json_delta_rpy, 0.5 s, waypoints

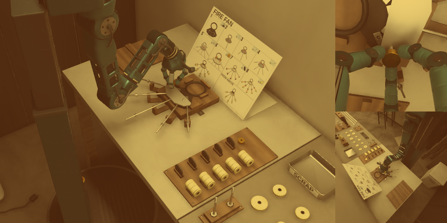R 370 123 85, -2 0 -100, -100 -6 2, 21, tips 0 -18 152, 16 9 153, -17 10 152. Base. Camera -40 -1200 1324, 20 67 -71, 96 -27 1

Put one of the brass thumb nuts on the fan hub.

{"arm": {"position": {"x": 0.3, "y": -0.9, "z": -12.8}, "rotation": {"roll": -0.1, "pitch": 1.1, "yaw": 0.3}, "grip": 0.04, "thumb": {"thumb_x": 0.0, "thumb_y": 7.5, "thumb_z": -3.5}, "index": {"index_x": -12.0, "index_y": -4.0, "index_z": -6.0}, "middle": {"middle_x": 13.0, "middle_y": -6.0, "middle_z": -6.0}}}
